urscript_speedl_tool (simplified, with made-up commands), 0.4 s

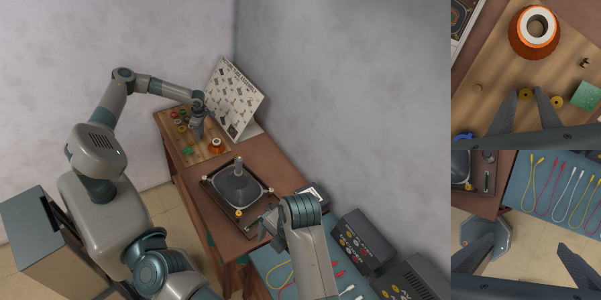R 160 765 269, 0 100 0, 63 0 -78, 128. L -120 1115 1048, 0 100 0, -34 0 -94, 35. Base. Camera 1144, 1 76 65, 100 -2 0

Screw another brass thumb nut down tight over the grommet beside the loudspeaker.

right: speedl(in_tool([0.000, 0.000, 0.000, 0.00, 0.00, 0.00]), a=5)
right: rq_move(0)
left: speedl(in_tool([0.000, 0.000, 0.000, 0.01, -0.02, 0.00]), a=5)
left: rq_move(218)
set_base([0.000, 0.000, 0.000])
